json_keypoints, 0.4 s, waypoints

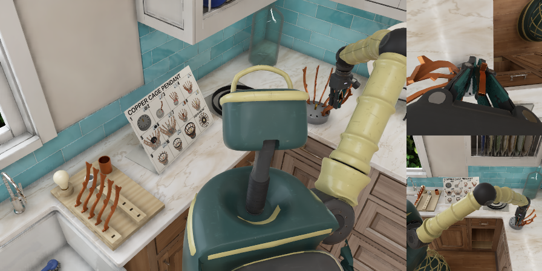R 716 -660 148, -5 -1 -100, -21 98 0, 5. Base. Camera -445 258 1143, 72 -19 -66, -24 -97 1
{"arm": {"points": [722.1, -658.3, 268.2, 718.8, -672.0, 148.3, 713.6, -647.3, 148.3]}, "base": [0.0, 0.0, 0.000]}

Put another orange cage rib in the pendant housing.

{"arm": {"points": [722.5, -657.5, 260.0, 718.2, -668.7, 140.2, 713.9, -649.1, 140.2]}}
